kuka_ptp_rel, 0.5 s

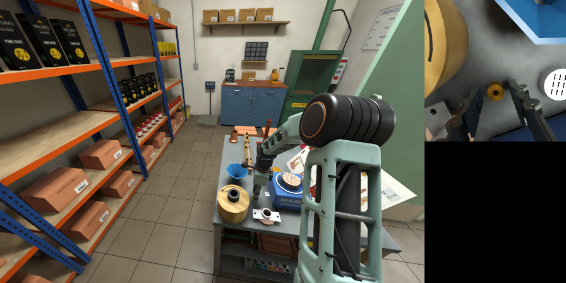R joints 3 35 9 106 -8 41 -75, 509 36 836, -1 0 -100, 100 -7 -1, 43. Torso joints 311. Base. Head 12 33. Camera 7 154 1467, 82 18 -55, 22 -98 0

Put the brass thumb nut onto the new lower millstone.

PTP_REL {A1 -0.09, A2 1.03, A3 -0.16, A4 0.07, A5 -0.25, A6 -1.08, A7 0.16}
